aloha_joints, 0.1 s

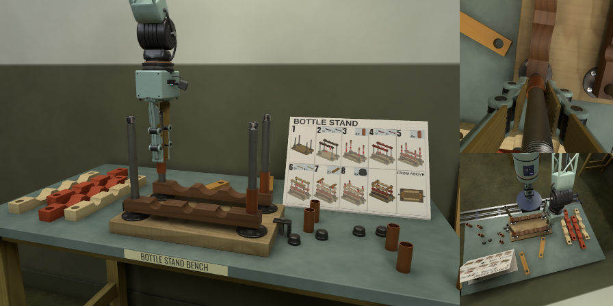R joints -3 49 100 0 31 93, 825 46 174, -1 0 -100, -100 0 1, 27. Torso joints 238. Base. Camera -90 -447 412, 93 28 -23, 29 -96 0
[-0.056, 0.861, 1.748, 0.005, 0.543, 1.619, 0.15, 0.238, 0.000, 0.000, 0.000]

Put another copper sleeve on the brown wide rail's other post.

[-0.056, 0.888, 1.753, 0.007, 0.505, 1.617, 0.10, 0.238, 0.000, 0.000, 0.000]
